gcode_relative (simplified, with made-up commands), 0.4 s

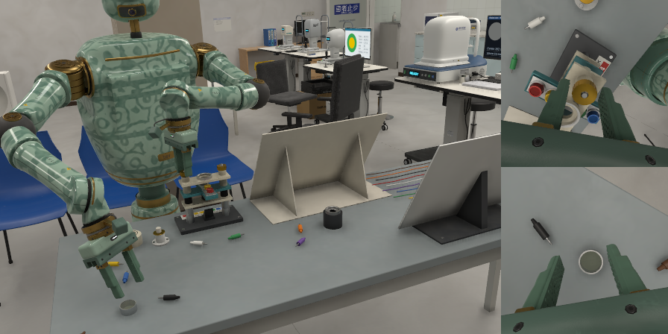R 619 -363 69, 33 14 -93, 40 -92 0, 52. L 371 -61 179, 0 -1 -100, -100 3 0, 35. Base. Camera 1423 -637 603, -74 58 -34, 63 77 -7

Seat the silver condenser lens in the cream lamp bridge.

T2 G91 G1 X-0.5 Y0.5 Z-0.3 A0.3 B0.3 C50.6 S35.4
